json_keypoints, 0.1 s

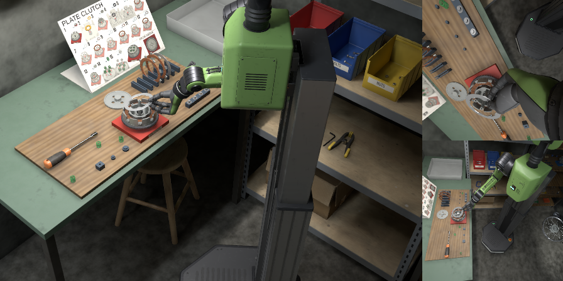R 361 -307 989, 93 -24 -28, -28 3 -96, 0, tips 15 41 123, 23 53 125, 5 52 124, -10 43 56. Base. Camera 166 1281 2317, -1 -73 -69, -100 -2 4
{"arm": {"points": [249.2, -278.3, 1022.1, 363.6, -307.5, 998.1, 358.0, -306.9, 978.9], "thumb": [15.2, 40.8, 123.4], "index": [22.9, 52.7, 125.1], "middle": [5.1, 51.7, 124.5], "ring": [-10.0, 43.4, 55.8]}, "base": [0.0, 0.0, 0.000]}

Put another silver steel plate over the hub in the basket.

{"arm": {"points": [249.7, -279.2, 1021.7, 364.0, -308.4, 997.4, 358.3, -307.9, 978.3], "thumb": [15.8, 58.0, 116.3], "index": [21.7, 44.6, 121.6], "middle": [5.0, 42.9, 119.7], "ring": [-9.9, 43.4, 55.9]}}
